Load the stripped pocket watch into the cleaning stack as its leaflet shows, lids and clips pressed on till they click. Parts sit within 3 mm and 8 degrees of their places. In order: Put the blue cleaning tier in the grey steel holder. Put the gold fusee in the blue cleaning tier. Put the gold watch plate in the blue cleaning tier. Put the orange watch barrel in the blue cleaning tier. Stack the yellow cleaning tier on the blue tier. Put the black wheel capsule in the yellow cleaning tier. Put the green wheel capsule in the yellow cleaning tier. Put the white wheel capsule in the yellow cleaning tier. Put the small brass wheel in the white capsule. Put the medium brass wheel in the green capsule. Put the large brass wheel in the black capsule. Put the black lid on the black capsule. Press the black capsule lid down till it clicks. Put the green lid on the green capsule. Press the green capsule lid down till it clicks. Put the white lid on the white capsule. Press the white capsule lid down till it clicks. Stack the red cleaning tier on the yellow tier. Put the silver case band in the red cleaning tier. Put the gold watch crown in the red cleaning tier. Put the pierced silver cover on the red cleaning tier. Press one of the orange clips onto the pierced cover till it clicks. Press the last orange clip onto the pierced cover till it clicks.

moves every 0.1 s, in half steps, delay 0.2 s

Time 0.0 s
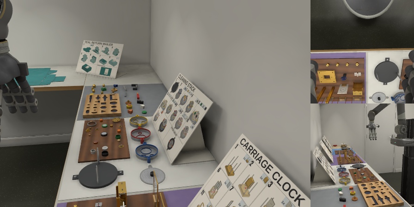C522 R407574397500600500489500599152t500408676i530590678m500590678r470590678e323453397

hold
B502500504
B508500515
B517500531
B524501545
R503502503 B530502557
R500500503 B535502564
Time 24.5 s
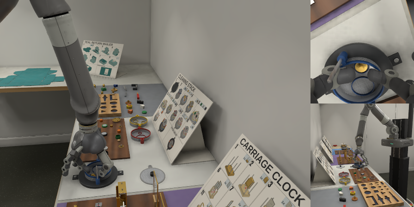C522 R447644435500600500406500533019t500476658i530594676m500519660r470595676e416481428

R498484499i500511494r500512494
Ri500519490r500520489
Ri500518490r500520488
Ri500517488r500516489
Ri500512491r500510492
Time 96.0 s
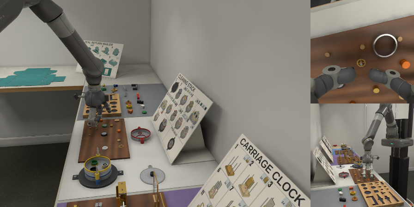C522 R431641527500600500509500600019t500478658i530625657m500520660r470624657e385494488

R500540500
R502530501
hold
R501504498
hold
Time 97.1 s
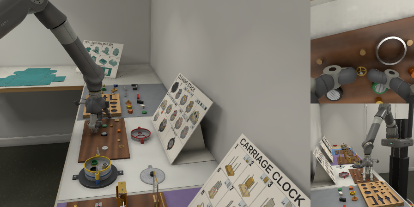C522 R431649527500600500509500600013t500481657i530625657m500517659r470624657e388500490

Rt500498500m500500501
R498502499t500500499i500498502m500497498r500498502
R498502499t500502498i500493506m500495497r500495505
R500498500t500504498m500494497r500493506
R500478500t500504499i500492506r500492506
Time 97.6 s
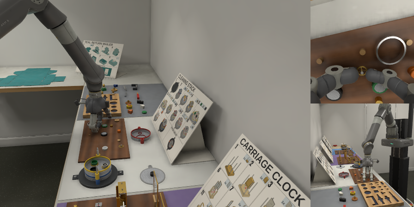C522 R431649527500600500509500600010t500482657i530624658m500515660r470624658e388499490

R501452496i500492506r500492506
R504426480500508500500i500492506r500492506
R508414457500518500500i500492505r500492505
R516434425500522500500i500492505r500492505e485440453
R521462395499524502500i500492505m500495498r500492505e500454453
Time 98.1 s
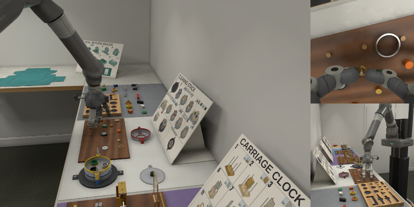C522 R432637524500600500513500599010t500482658i530612667m500515659r470612667e384488483

R524480382499526502500i500492505r500492505
R524486382499526502500i500493504r500492505
R524488379499526502500t500504498i500496502m500494498r500493504
R524488382499524502500
R524486382499524502500i500498501
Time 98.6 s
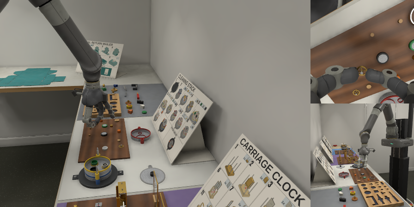C522 R438628495500600501536499593010t500482658i530600674m500515660r470600674e387477469

R524486382498526499500
R523486380498526499500
R523492383499526502500e519490459
R521514395499524502500
R518538413497522500500
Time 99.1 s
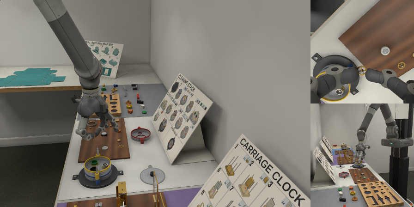C522 R444625462500600501558499582010t500482658i530598675m500515660r470598676e393472454

R510552448497514500500
R503550484
R500528500
R499508502
R500500500501500498500
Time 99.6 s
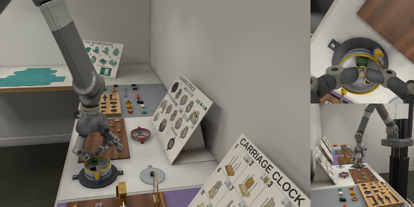C522 R447635446499600500568501573010t500482658i530598675m500515660r470597676e404478451

R500500500
hold
R499500502
R498508499
R500516497
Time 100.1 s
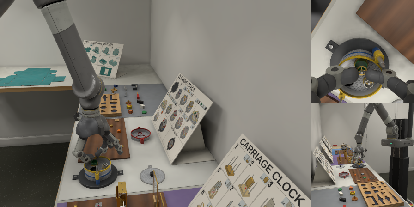C522 R447636446500600500568500573010t500482658i530598675m500515660r470597676e404477450

R501516498
R498514499
R498508499
R500502500
hold
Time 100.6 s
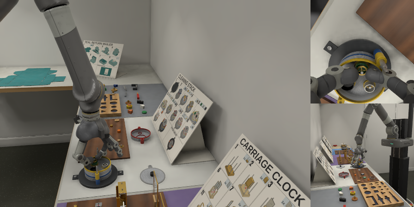C522 R447639446500600500568500573010t500482658i530598675m500515660r470597676e407480450

hold
Rt500502499m500497499
Rt500500499m500499500
Rt500498500m500502500
Rt500497500m500503500
hold
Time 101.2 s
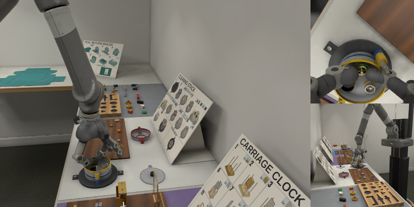C522 R447639446500600500568500573010t500482658i530598675m500515660r470597676e407480450

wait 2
Rt500499500m500503501
R500496500t500499500
R500486500
R500484500i500506497r500506497
Rt500501500i500515491m500500499r500516491
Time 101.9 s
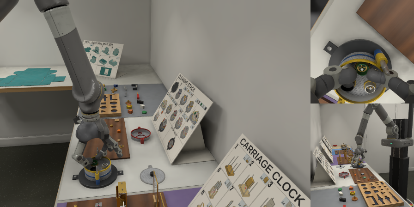C522 R447638446500600500568500573016t500479658i530598675m500519661r470597676e406479450

Ri500520487r500521487
Ri500518487r500517488
Ri500513490m500499500r500511491
R500486500t500496500i500508493m500503500r500509493
R500464500500502500500r500508493
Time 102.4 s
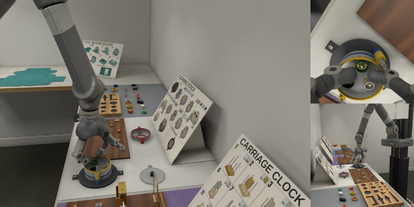C522 R447637446500600500568500573016t500480658i530618663m500519660r470617664e405478450

R509452521500520500500r500505496
R523456553500548500500i500502499r500503498
R537476583499566502500
R545504598499572502500e484544594
R547520603500574500500e493560599
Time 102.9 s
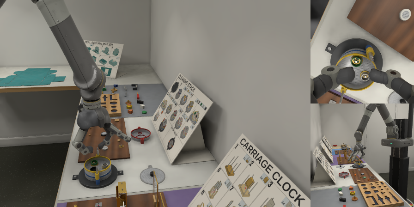C522 R450627453500600501584499554022t500476658i530625657m500521660r470624658e396476459

R546524604500574500500
R545528601500572500500
R543536594501570498500
R532542571501556498500
R516546534501532498500
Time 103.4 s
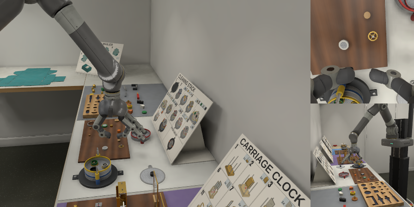C522 R463633481499600500599501486022t500476658i530625657m500522660r470624657e395495484

R506536508503512497500
R501516498503504497500
hold
R498500499
hold
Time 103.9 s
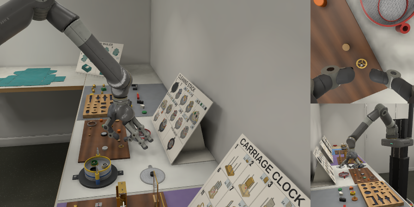C522 R466641489500600500593500464022t500476658i530625657m500522660r470624657e396503488

hold
hold
hold
R501500498
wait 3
R500518500
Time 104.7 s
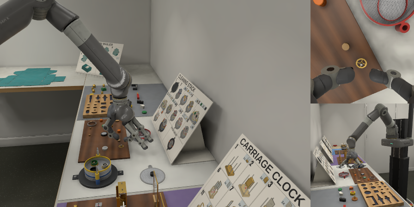C522 R466641488500600501594500465022t500476658i530625657m500522660r470624657e396503488

R501538498
R501540498
R500530500
R498514499
R500504500
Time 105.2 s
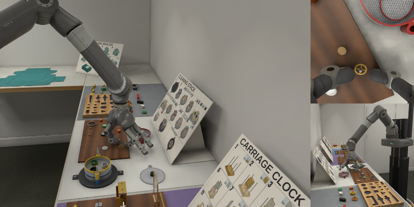C522 R467649488500600500594500465022t500476658i530625657m500522660r470624657e399507489

R499502502500500500500
hold
Rt500505501m500497501
Rm500496501
hold
Rt500504500m500495500
Rt500503500m500495500
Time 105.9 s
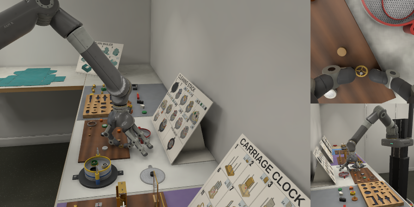C522 R466649488500600500594500465016t500479658i530625657m500519660r470624657e399508489

Rt500499500m500499500
Rt500500499i500498502m500497498r500498502
Rt500502498i500493506m500494497r500493506
R500498500
R500480500t500503498i500492506r500492506
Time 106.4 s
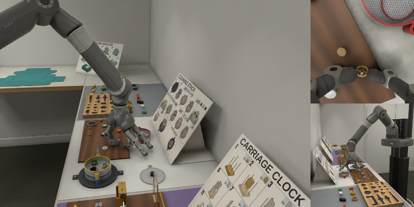C522 R466649488500600500594500465014t500480658i530623659m500517660r470623659e399508489

R500458494t500504498i500492506r500492506
R490438471i500492506m500494497r500492506e476454485
R481430442500502500500i500492505r500492505
R473442417500504500500i500492505r500492505
R467460396499504502500i500492505r500492505
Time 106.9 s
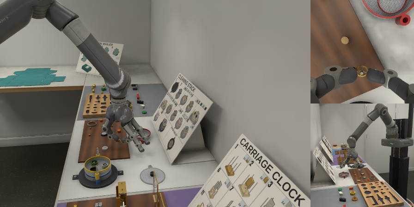C522 R464637482501600501593500464014t500480658i530611668m500517660r470611668e395497485

R466468388499504502500i500492505r500492505
R466470388499504502500i500492504r500492505
R464472388499506502500
R464476391
R467500399499504502500i500496502r500499500e518482457
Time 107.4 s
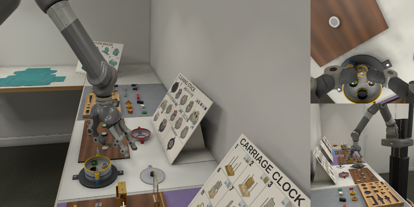C522 R455627452501600501592499460014t500480658i530599675m500517660r470599675e394482469

R473528414499504502500
R486544452
R496546483r500498501
R498528499
R499508502
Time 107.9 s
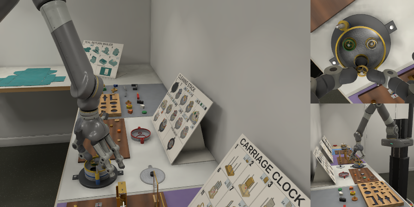C522 R449634434500600500591500458014t500480658i530595677m500517660r470598675e403482461

hold
hold
hold
hold
hold
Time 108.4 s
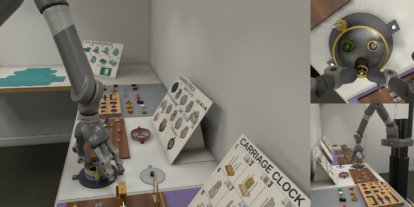C522 R449635434500600500591500458014t500480658i530595677m500517660r470596676e403482461

R502500501
hold
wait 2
R497508500
R497516500
R498518499
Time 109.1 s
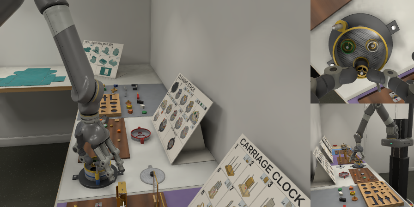C522 R449636435500600500591500458014t500480658i530595677m500517660r470596676e404483461

R500514500
R500508500
hold
hold
Rt500502499m500497499
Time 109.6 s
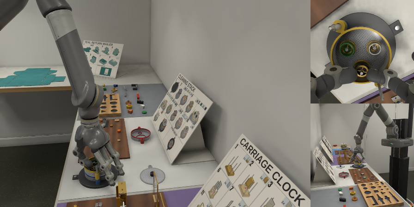C522 R449639435500600500591500458014t500480658i530595677m500517660r470596676e406485461

Rt500499500m500499500
Rt500498500m500502500
Rt500497500m500503500
Rt500498500
hold
R500496500
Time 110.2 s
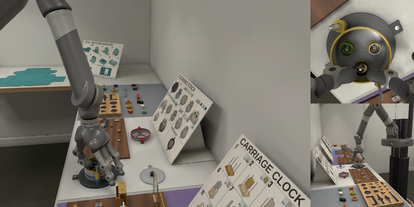C522 R449639435500600500591500458017t500478658i530595677m500518660r470596676e406485461

R500486500
R500484500i500510495m500501500r500510495
Ri500517491r500517490
Ri500522486r500521487
R500500500i500519487r500518487
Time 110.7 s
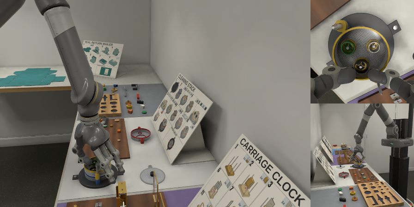C522 R449637435500600500591500458019t500477658i530603673m500520660r470604672e404483461

Rr500513490
R499486502t500493500i500508493m500507500
R499462502i500504496r500504496
R499450523500502500500t500494500i500503497r500502498
R495454561500506500500
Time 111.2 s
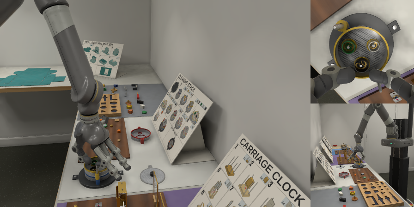C522 R449633435500600500591500458028t500473658i530620661m500524660r470623659e401481461

R492474596499506502500
R491500613499506502500i500505496
R490518617500506500500e462530567
R491520619500506500500
R490520620500506500500i500501499
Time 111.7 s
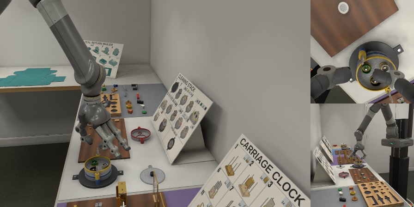C522 R447628460500600500588500453033t500471658i530624658m500527660r470624657e387481474

R489520619502506501500
R490520617503506500500
R490518617501506498500
R488518616501506498500
R490520614503506500500e468548547
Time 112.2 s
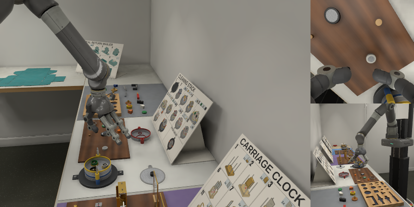C522 R444633493500600499585500447033t500470658i530625657m500527660r470624657e377492490

R492526593e478548539
R495530559500502500500e492538525
R498524527e502522513
R499512507503500500500e502506504
Re503498500
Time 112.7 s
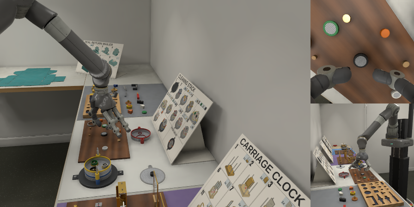C522 R442640514500600499583500444033t500470658i530625657m500527660r470624657e372503499

hold
hold
R501516498
R501532498
R501536498
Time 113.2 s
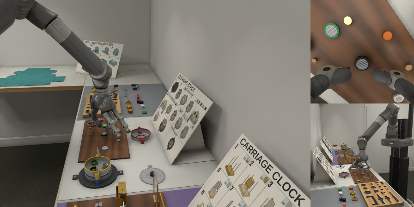C522 R442642514500600500583500444033t500470658i530625657m500527660r470624657e373504500

R500526500
R498514499
hold
hold
hold
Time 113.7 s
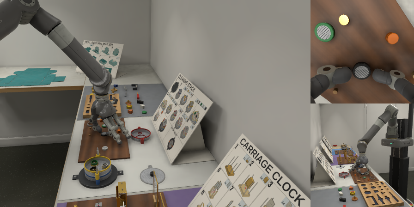C522 R442648514500600500583500445033t500470658i530625657m500527660r470624657e375508501

Rt500505500m500495500
hold
Rm500495500
Rt500503500m500495500
Rt500498500m500499500
Rt500500499i500498502m500497498r500499501
Rt500502498i500494505m500494497r500493506
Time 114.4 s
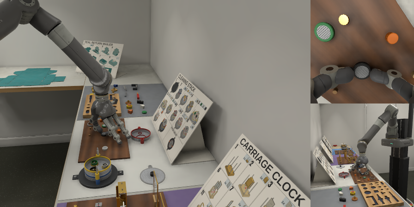C522 R442648514500600500583500444024t500474658i530625657m500522661r470624657e375507501

Rt500503499i500493506
R500490500t500504499i500492506m500494498r500492506
R500470500i500492506r500492506
R502450486t500504498i500492506r500492506
R504434459500496500500i500492505r500492505
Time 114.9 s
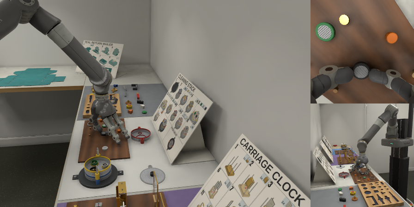C522 R442645514500600500583500444024t500474658i530616664m500521660r470615664e374505500

R507438430500494500500i500492505r500492505
R510458404500494500500i500492505r500492505
R509476390499494502500i500492505r500492505
R510482386499494502500i500492505r500492505e529464456
R510482386
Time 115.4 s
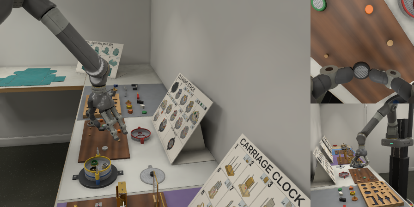C522 R444632493500600501586500449024t500474658i530604672m500521660r470604672e377490489

R509480387499496502500
R512480387497494500500
R510480386497494500500
R509480387500494500500
R510482386500494500500
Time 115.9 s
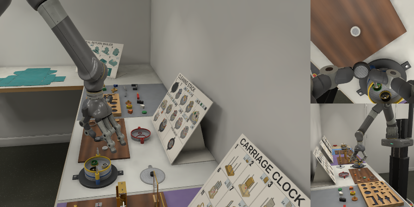C522 R447627461500600500588500453024t500474658i530598675m500521660r470598676e386480474

R509498393499494502500
R508526410499494502500
R505546439e555526484
R502550473e544530501
R501536496498500499500
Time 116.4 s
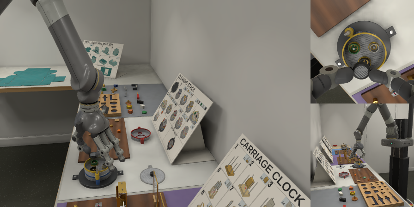C522 R449630435500600501591501458024t500474658i530598675m500521660r470598676e399479461

R500514500
R500502500
hold
hold
R500508500
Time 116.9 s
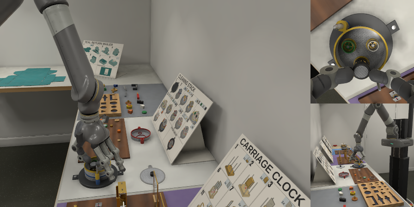C522 R449635435500600500591500458024t500474658i530598675m500521660r470598676e403482461

R498516499
R500518500
R500514500
hold
R500502500
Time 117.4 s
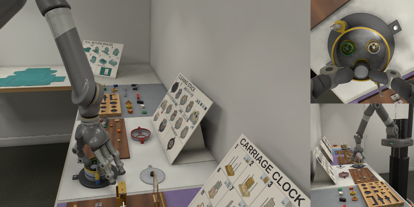C522 R449638435500600500591500458024t500474658i530598675m500521660r470598676e405484461

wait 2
Rm500495498r500500499
Rt500501500m500498500r500500499
Rt500499500m500501500r500501500
Rt500497500m500502500r500501500
Rm500503500
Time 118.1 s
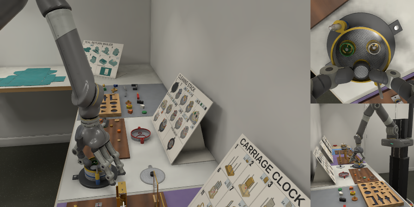C522 R449638435500600500591500458024t500474658i530598675m500521660r470597675e406484461

Rt500499500i500509495m500503500r500508496
Ri500514491r500515491
Ri500515491r500514491
Ri500513491m500501500r500515488
R500496500i500512490r500514489
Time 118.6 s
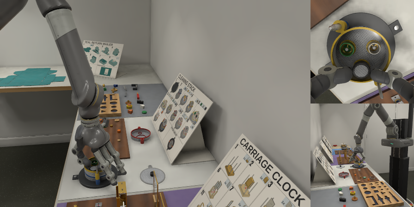C522 R449638435500600500591500458029t500472658i530608670m500524660r470609669e406484461

R500494500i500509492
Ri500509492
Ri500509492
Ri500508493r500503497
Ri500505496r500502498
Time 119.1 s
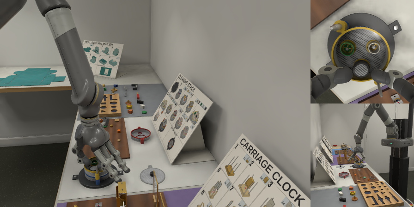C522 R449638435500600500591500458029t500472658i530619662m500525660r470622659e405484461

Rt500505500m500496500
Rm500495500
Rt500505500m500495500
Rt500504500m500495500
Rm500495500
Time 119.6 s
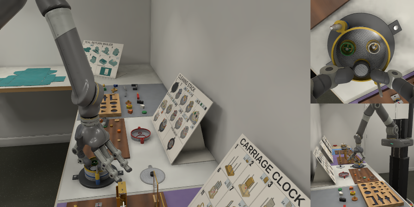C522 R449638435500600500591500458022t500476658i530625657m500522660r470622659e405484461

Rt500503500m500495500
Rt500503500m500495500
Rt500504500m500496500
Rt500504500
Rt500505500
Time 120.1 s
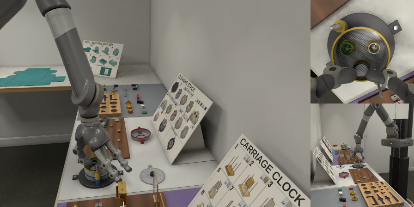C522 R449638435500600500591500458012t500480658i530625657m500515660r470622659e405484461

Rt500501499i500499501m500498499r500502498
Rt500502498i500496503m500495498r500499500
Rt500500499i500499500m500499499r500502498
R500504500t500502499i500498501m500497499r500502498
R500510500t500501500i500503498m500502501r500505496
